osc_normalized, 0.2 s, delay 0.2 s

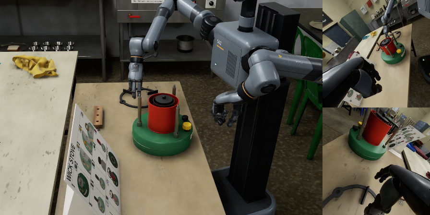R 449 -244 86, -8 -10 -99, 50 86 -13, 80, tips 17 -2 124, 28 94 125, 6 95 125, -13 40 67. L 401 452 315, 2 0 -100, -51 86 -1, 10, tips 16 -34 124, 25 -60 125, 6 -59 125, -13 -40 66. Camera 1021 1336 976, -35 -79 -51, -92 38 4

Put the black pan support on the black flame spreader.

[0.002, 0.001, -0.025, 0.000, 0.000, 0.000, -0.66, 0.000, 0.000, 0.000, 0.000, 0.000, 0.000, 0.000, 0.000, 0.000, 0.000, 0.000, 0.000, 0.000, 0.000, 0.000, 0.000, 0.000, 0.000, 0.80, 0.000, 0.000, 0.000, 0.000, 0.000, 0.000, 0.000, 0.000, 0.000, 0.000, 0.000, 0.000]
